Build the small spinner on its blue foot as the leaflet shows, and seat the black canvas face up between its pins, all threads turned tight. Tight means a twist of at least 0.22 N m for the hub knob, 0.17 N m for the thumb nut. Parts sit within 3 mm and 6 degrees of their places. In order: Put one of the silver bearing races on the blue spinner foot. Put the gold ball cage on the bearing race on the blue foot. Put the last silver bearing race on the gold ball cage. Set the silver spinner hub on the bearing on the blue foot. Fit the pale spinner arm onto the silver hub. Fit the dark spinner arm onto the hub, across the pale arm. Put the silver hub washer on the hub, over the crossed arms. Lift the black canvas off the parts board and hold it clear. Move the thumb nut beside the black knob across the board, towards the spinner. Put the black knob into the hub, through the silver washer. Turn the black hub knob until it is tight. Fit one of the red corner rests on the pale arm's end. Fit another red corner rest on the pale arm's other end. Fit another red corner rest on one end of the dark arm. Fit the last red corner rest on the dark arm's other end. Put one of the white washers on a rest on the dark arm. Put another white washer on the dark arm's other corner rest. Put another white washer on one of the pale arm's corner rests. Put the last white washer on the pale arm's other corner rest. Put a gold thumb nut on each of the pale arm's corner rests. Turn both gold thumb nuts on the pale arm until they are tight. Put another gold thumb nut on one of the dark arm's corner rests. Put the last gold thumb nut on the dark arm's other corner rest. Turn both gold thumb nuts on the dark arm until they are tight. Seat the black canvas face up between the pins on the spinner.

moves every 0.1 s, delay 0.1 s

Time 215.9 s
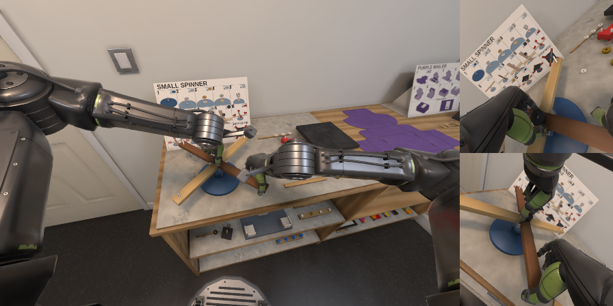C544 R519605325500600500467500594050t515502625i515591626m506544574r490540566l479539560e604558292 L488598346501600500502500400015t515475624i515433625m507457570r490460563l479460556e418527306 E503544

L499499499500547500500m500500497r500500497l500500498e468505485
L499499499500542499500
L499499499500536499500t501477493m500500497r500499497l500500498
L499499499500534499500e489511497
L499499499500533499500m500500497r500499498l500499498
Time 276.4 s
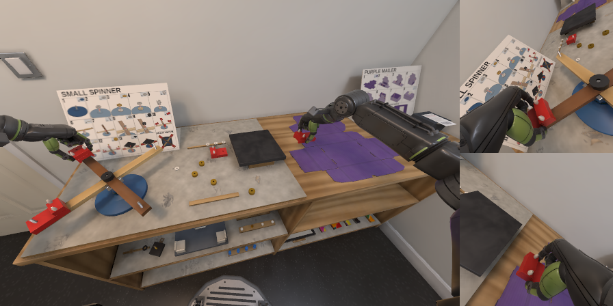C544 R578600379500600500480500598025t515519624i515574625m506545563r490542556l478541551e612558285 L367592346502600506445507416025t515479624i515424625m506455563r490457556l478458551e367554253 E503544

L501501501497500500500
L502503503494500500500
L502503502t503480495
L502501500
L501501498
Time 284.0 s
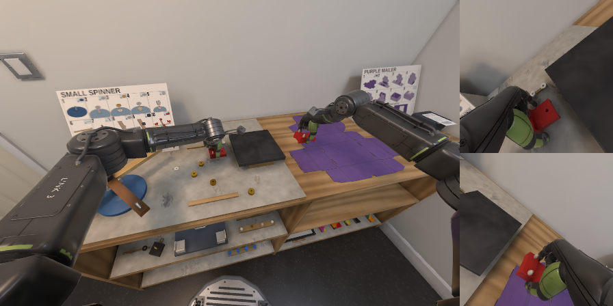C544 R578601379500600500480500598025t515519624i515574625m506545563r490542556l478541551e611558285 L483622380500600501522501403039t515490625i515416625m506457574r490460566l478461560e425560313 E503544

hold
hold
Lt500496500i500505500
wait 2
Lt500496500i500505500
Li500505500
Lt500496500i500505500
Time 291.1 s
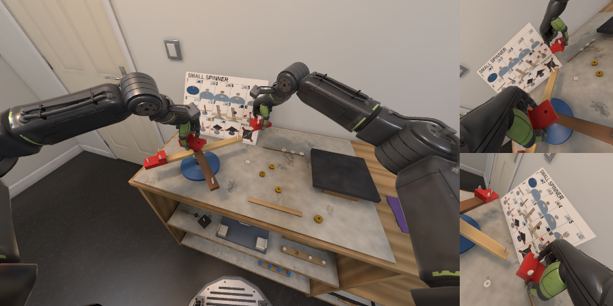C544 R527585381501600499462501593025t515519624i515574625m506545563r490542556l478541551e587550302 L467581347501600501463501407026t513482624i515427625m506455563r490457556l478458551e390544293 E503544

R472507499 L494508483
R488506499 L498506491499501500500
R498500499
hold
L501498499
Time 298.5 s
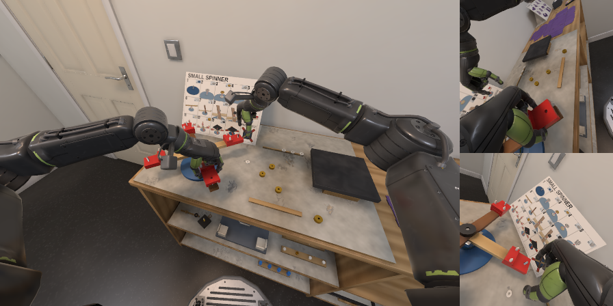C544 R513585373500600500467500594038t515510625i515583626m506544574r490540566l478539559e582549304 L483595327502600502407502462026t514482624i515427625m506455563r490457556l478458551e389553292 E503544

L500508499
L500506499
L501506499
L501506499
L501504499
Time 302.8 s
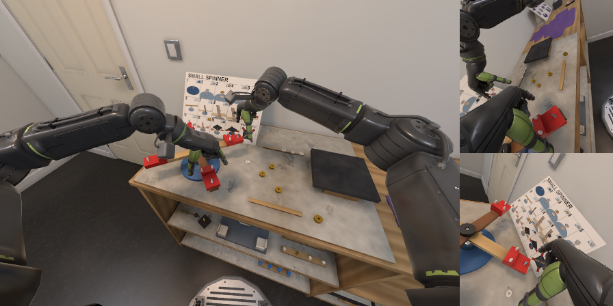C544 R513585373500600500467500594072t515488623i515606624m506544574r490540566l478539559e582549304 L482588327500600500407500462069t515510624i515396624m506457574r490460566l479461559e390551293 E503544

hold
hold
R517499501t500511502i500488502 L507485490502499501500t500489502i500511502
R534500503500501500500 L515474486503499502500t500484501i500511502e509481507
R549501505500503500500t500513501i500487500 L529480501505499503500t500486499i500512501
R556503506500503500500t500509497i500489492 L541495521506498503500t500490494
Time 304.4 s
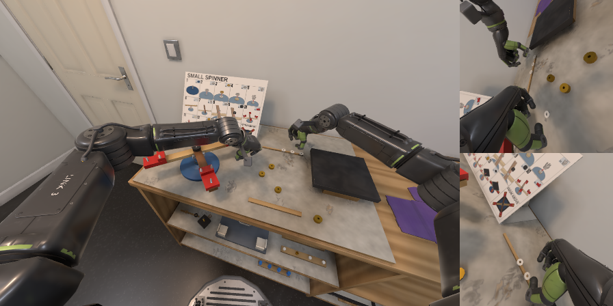C544 R572614380500600500480500598019t517522607i517569608m506543574r490540566l478539559e608563287 L516615364486595527411499454018t517477606i517430608m506457574r490460566l479461559e429558314 E503544

R504512499t500506498i501493497m501500498r500500498l501501498 L502512509t500498499i500503499
Rt500501499i500498499m500500499r499500500l501500500 L499503502t500499500i500501500
Rt501505499i501496499m500500498r500500498l500500499 L498500499t500499500
Rt500499501i499504502m500500501r500500501l500500501 Li500499500
Rl500500501 Li500499500
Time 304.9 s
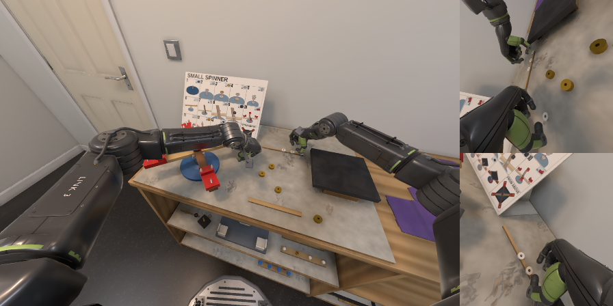C544 R574619380500600500480500598012t517527606i518565606m506543572r490540565l479539559e608565287 L517620368486595528411500454015t517475606i517432608m506457574r490460566l479461559e434562314 E503544

Rm500500502
R498499500t500499500i500501500
hold
R498498499 L498499499
hold
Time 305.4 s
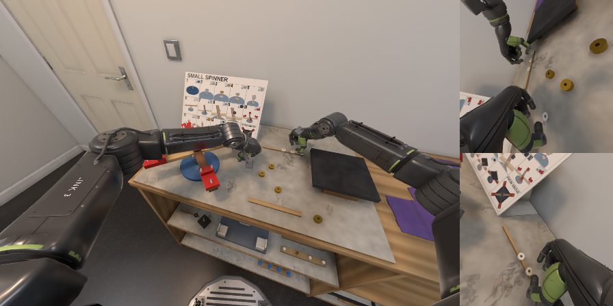C544 R574619381500600500480500598015t517526606i517568608m506543574r490540566l479539560e608565287 L517620368486595528411500454015t517474606i517431608m506457574r490460566l479461559e434562314 E503544

L499499499
hold
R499502499 L499502499
R499509499 L499509499
R499514499 L499513499
R499514499 L499512499
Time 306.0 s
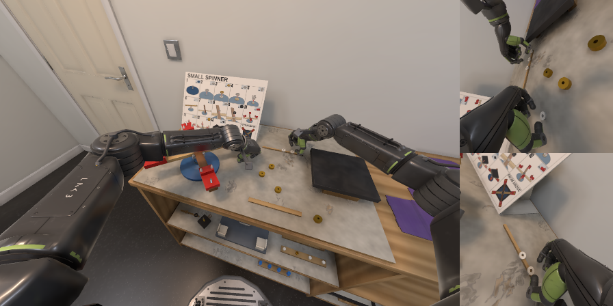C544 R574622381500600500480500598015t517526606i517568608m506543574r490540566l479539560e608566287 L517623368486595527411500454015t517474606i517431608m506457574r490460566l479461559e434563314 E503544

R499510498 L499510499
R499506499 L499507499
R499503499 L499503499
L498502498
hold
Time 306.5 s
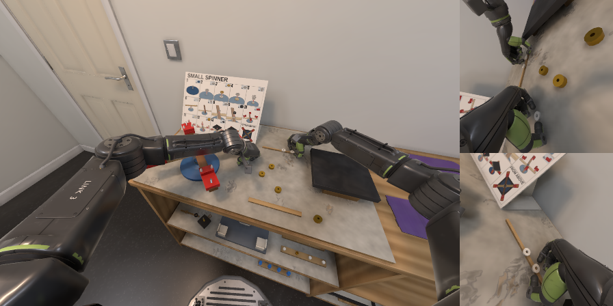C544 R574627381500600500480500598015t517526606i517568608m506543574r490540566l479539560e607569287 L517626369486595528411500454015t517474606i517432607m506457574r490460566l479461559e434566314 E503544

hold
Rt501505500i501495500 Lt500495500i500504501
hold
Ri500495500
Ri500495500 Li500505500
Rt500501500i500495500
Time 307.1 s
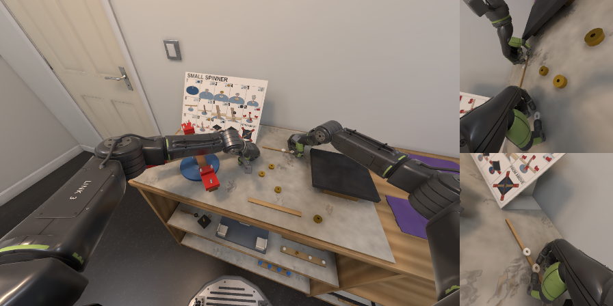C544 R574627381500600500480500598008t518530606i518563608m506543574r490540566l479539560e607569287 L517626369486595528411501454009t517470606i517434607m506457574r490460566l479461559e434566314 E503544

Rt500502500i501495500 Lt500499500i500505500
Rt500503500 Lt500498500i500504501
Rt500501499i500498499m500500499l500500499 Li500504501
R499499499500501500500m500500497r500501498l500500498 Lt500497500i500504501
Rt500503499i500497499r500500497l501500497 Li500505500
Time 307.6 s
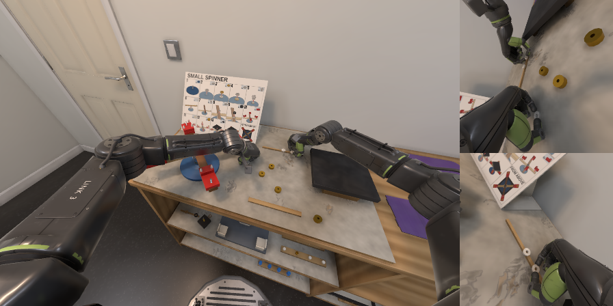C544 R574627381500600500480500598005t517531606i518559608m506543574r490540566l478539559e607569287 L517626369486595528411501454005t517467606i518439608m506457574r490460566l479461559e434566314 E503544

Rm500500497r500500497 Lt500501500i500501500
Rm500500497r500500497l501501498 Lt501500499i501502499m500500499r500500499l500500499
L497502499i500502499m500500497r500500497l500500497
R499496499 L498498499t500498499
R499491499 L498493499i500502500m500500497r500500497
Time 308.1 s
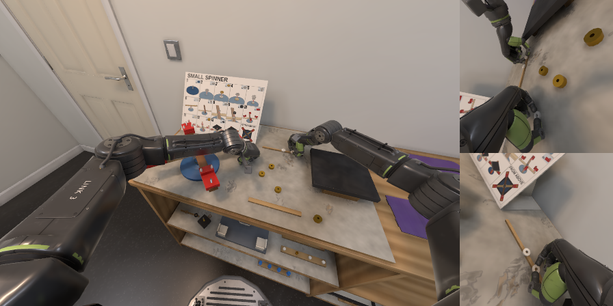C544 R574626381500600500481500598004t517532607i518559608m507544569r490541561l479540556e607569287 L517626369486595528411500454004t518467606i518440607m506456572r490460564l478461558e434566314 E503544

R499483499 L499484499t500498499m500500497r500499498l500499498
R499476499 L499477498i500502499r500499498
R499477499 L499478498
R499483498 L499483498
R499491499 L499491499
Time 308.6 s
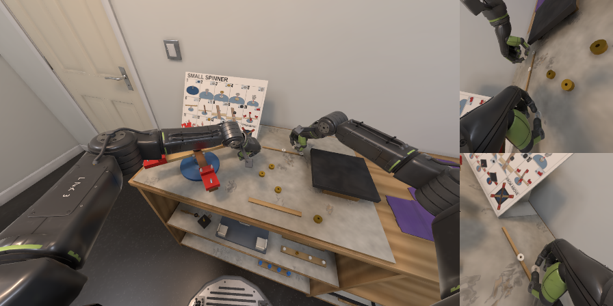C544 R574618381500600500481500598004t517532607i518558608m507543569r490541561l479540556e608566287 L517618368486595528411500454004t517467606i518440608m506456569r490459561l478460555e433562314 E503544

hold
L499499500
hold
R498497498 L498496497
R491490498500499499500 L493484491500498500500e494490500
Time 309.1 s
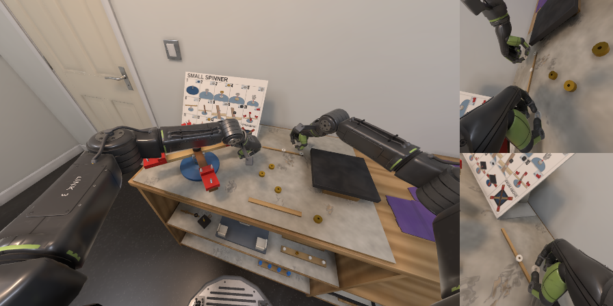C544 R574616381500600500481500598004t517532607i518558608m507543569r490541561l479540556e608565287 L517617368486595527411500454004t517467606i518440608m506456569r490459561l478460555e433561314 E503544

R483481499 L486470485500496500500e483480498
R474474499501498500500e493487509 L476459482500495499500e474476497
R469470498500497500500e491486510 L467455482500493499500e469476493
R466469498500496500500 L459454489500492499500e464476488
R465472498500496500500 L452460496499491499500
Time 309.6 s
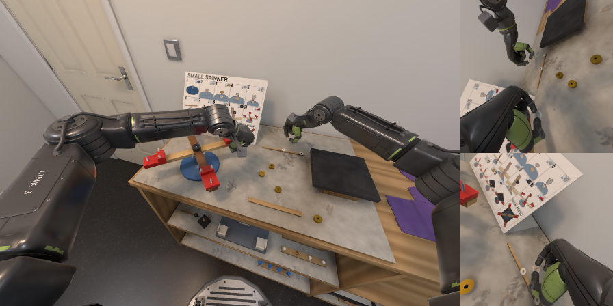C544 R562604381500600500477500597004t517532607i518558608m507543569r490541561l479540556e606560290 L506598361485595527416502446004t517467606i518440608m506457569r490459561l478460555e422551312 E503544

R465474498500496500500 L447467505498490499500
R464474498500496500500 L445473513499490499500
R462477498500496500500 L444480520499490499500
R462478498500496500500 L445487526499490499500e476498485
R461480498500496500500 L447492532500491499500e482499488
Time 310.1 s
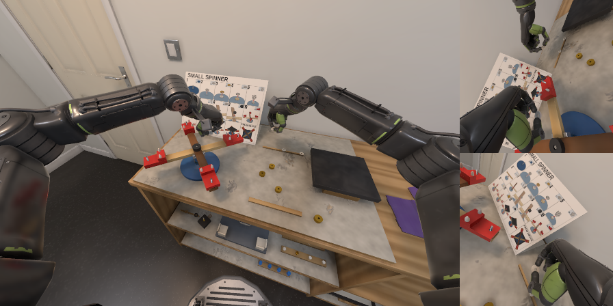C544 R543591380500600500470500595004t517532607i518558608m507543569r490541561l479540556e598554297 L477583367483596522427502432004t517467606i518440608m506457569r490459561l478460555e403545303 E503544

R460482498500497500500 L450497536500491499500
R460486498500497500500 L455504540500491499500
R460488499500497500500e473491511 L460508544501492500500
R461493498500497500500e473492510 L469513546501494500500
R464497498 L478514545501495500500
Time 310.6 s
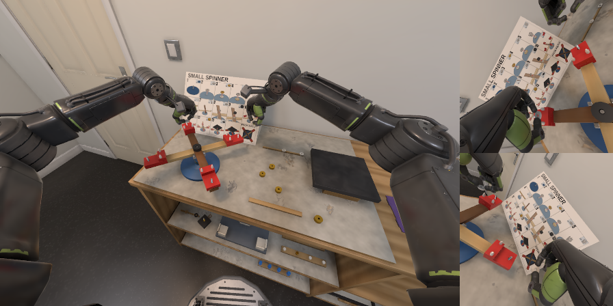C544 R521584380500600500464500593004t517532607i518558608m507543569r490541561l479540556e585549303 L452585389481596519439504421004t517467606i518440608m506457569r490459561l478460555e399547300 E503544

R472502498 L489514537
R481504498t501502498m500500499r500501499l500500499 L497511527
R491503498 L501505513
L503500503
R501499498
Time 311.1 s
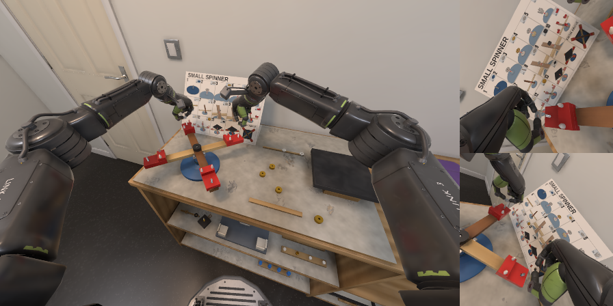C544 R509585379500600500463500593003t518533607i518559608m507543568r490541561l479540555e575548306 L446591403481596518441504419004t517467606i518440608m506457569r490459561l478460555e410551307 E503544

hold
hold
hold
R502499499 L502499498
R503500499 L503499498
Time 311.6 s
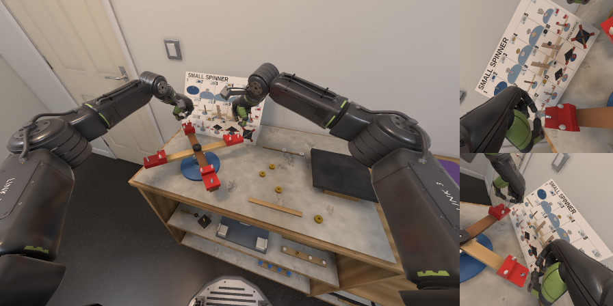C544 R509585380500600500463500593003t518533606i518559608m507543568r490541561l479540555e575548306 L447591404481596519441504419004t517467606i518440608m506457569r490459561l478460555e411551307 E503544

hold
hold
hold
L501503498500499499500
L500507498
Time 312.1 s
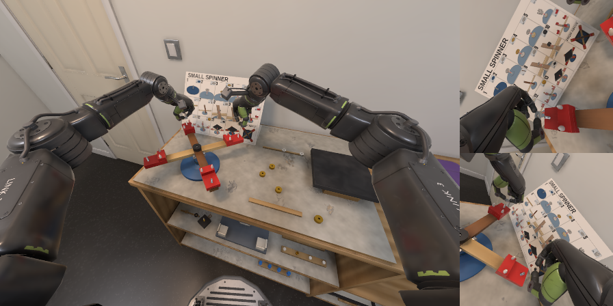C544 R510585380500600500463500593003t518533606i518559608m507543568r490541561l479540555e575549306 L447591404481596519442504419004t517467606i518440608m506457569r490459561l478460555e411551307 E503544

L500508499
L501506499
L501504498
L501502498
L501502498
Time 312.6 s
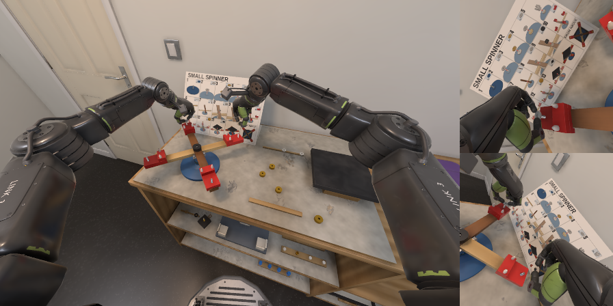C544 R510585380500600500463500593003t518533606i518559608m507543568r490541561l479540555e575549306 L447595403482597518442505419004t517467606i518440608m506457569r490459561l478460555e410553307 E503544

L501502498
hold
L501499498
hold
Lt500499500i501503499
hold
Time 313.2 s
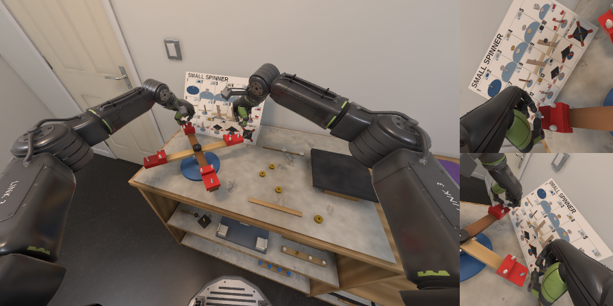C544 R510585380500600500463500593003t518533606i518559608m507543568r490541561l479540555e575549306 L447597403482597518442505419004t517467606i518440608m506457569r490459561l478460555e410554307 E503544

hold
hold
L501497498
hold
hold
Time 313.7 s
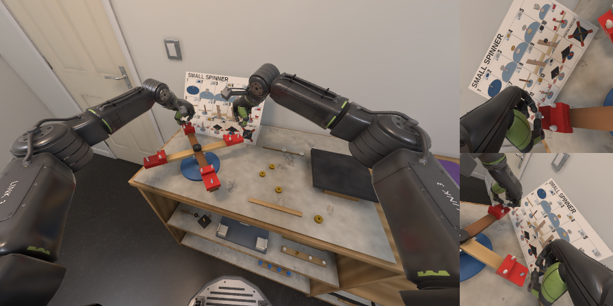C544 R510585380500600500463500593003t518533606i518559608m507543568r490541561l479540555e575549306 L447596403482597518442504419004t517467607i519441608m506457569r490459561l478460555e410554307 E503544

hold
L500496500498500500500
L500492501497500501500
L501492500498500501500
L502495499
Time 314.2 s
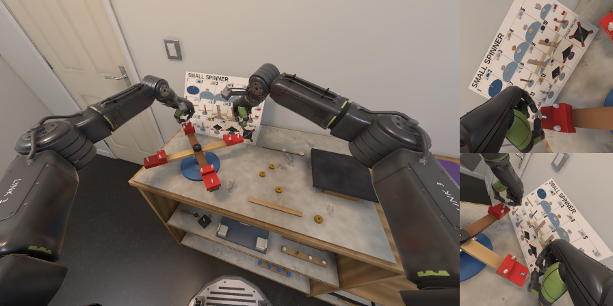C544 R510585380500600500463500593003t518533606i518559608m507543568r490541561l479540555e575549306 L447595404481597516442502419004t517467607i519441608m506457569r490459561l478460555e412553308 E503544

hold
hold
hold
L500500499
L500501499500499501500
L500502499e504498502
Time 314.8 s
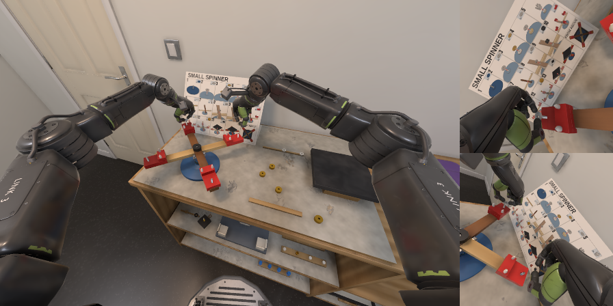C544 R510585380500600500463500593003t518533606i518559608m507543568r490541561l479540555e575549306 L447594404481597515442501418004t517467607i519441608m506457569r490459561l478460555e412552308 E503544

L501502498
L501501498
R501499498 L501502498
hold
hold
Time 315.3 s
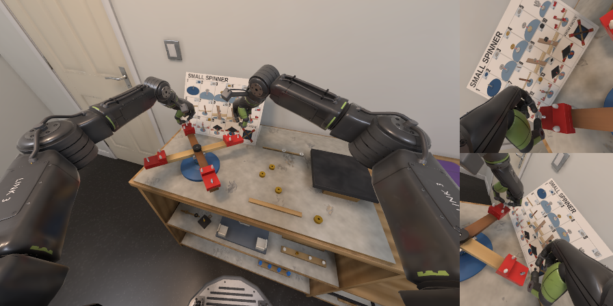C544 R510586379500600500463500593003t518533606i518559608m507543568r490541561l479540555e575549306 L447597404480597515443501418004t517467607i519441608m506457569r490459561l478460555e413553308 E503544

hold
L500500498501500501500
L500501498501500502500
hold
L501500499t501497499i500502499
hold
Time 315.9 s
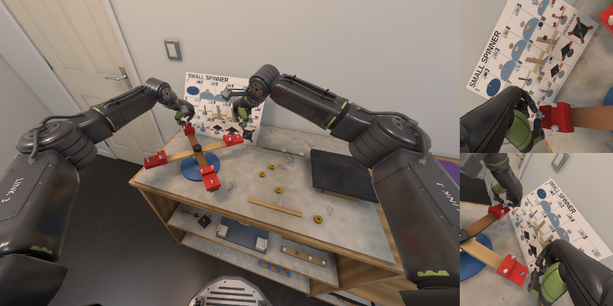C544 R510586379500600500463500593003t518533606i518559608m507543568r490541561l479540555e575549306 L447597404478596516443501418004t517467607i519441608m506457569r490459561l478460555e412553308 E503544

hold
L501498498501500500500
hold
hold
L500501499498500500500
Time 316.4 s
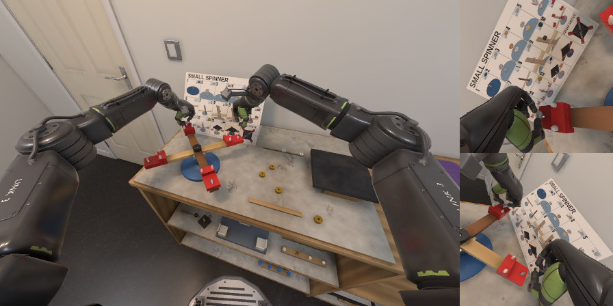C544 R510586379500600500463500593003t518533606i518559608m507543568r490541561l479540555e575549306 L447597404478596517443501418004t518467607i518441608m506457569r490459561l478460555e412553308 E503544

L500504500497500500500
L501504500
L501503499
hold
L500500498
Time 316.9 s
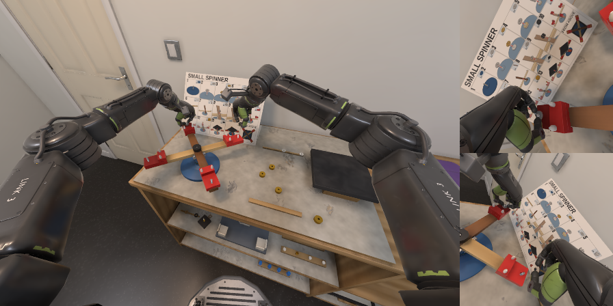C544 R510586379500600500463500593003t518533606i518559608m507543568r490541561l479540555e575549306 L447600404478597514443499418004t518467607i518441608m506457569r490459561l478460555e414554309 E503544

hold
L500499499500500501500
hold
hold
hold
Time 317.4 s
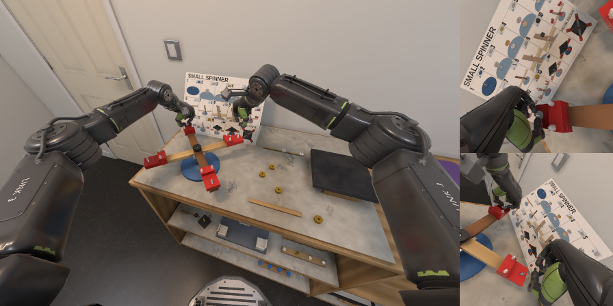C544 R510586379500600500463500593003t518533606i518559608m507543568r490541561l479540555e575549306 L446600404478597514443499418003t518467607i518441608m506457569r490459561l478460555e414554309 E503544

R495499485499489500500 L501498498
R489499471498478500500 Lt500499500i500501500
R486499464496471499500 L501496498t500501500i500499500
R485500462495466498500 L501494498t500503500i500497500
R485500464495464498500 L501488498t500505500i500495500
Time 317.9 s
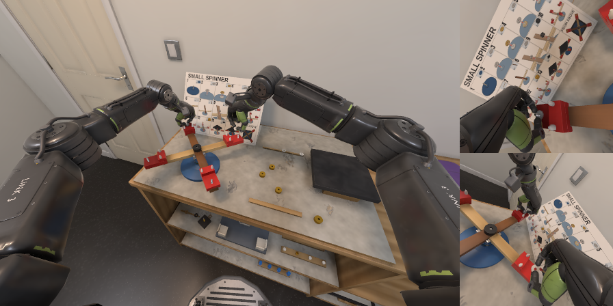C544 R506586370502600497439503579003t518533606i518559608m507543568r490541561l479540555e578551306 L447600404478596514443499418003t518467607i518441608m506457569r490459561l478460555e414554309 E503544

R485500466496463498500 L500481498500499499500t499507500i499492500m500500502r500500502l500500502
R485501467496463497500 L495477492499496497500m500500504r500501503l501501503
R486502467497463496500 L489476484497492496500i499496500m500500504
R486501467497463495500 L484476479496487493500m500500503r500500502l500501502
R486502466498463495500e477498505 L482476476496485491500m500500502r500500502e476487485
